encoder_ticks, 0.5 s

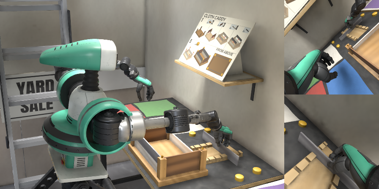R joints 93 -2 -115 37 -98 36 -139, 718 23 850, 7 4 -100, 98 21 8, 0, tips 17 40 124, 23 56 126, 4 53 124, -13 50 122, -28 51 109. L joints 92 96 -73 129 83 -65 25, 428 327 1029, 0 0 -100, -98 18 0, 30, tips 15 -25 125, 21 -70 126, 4 -70 125, -13 -69 121, -28 -72 109. Torso joints 242. Base. Camera -269 -1227 1660, 38 86 -34, 92 -40 2
3107,2029,745,2464,931,2459,467,0,17,40,124,23,56,126,4,53,124,-13,50,122,-28,51,109,3095,3146,1219,3520,2990,1308,2336,30,15,-25,125,21,-70,126,4,-70,125,-13,-69,121,-28,-72,109,242,0,0,2048

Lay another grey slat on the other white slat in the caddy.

3119,2037,746,2480,930,2465,470,0,19,78,102,19,31,114,5,44,120,-12,45,120,-28,51,109,3095,3146,1219,3520,2990,1308,2336,30,15,-25,125,21,-70,126,4,-70,125,-12,-69,121,-28,-71,109,242,0,0,2048
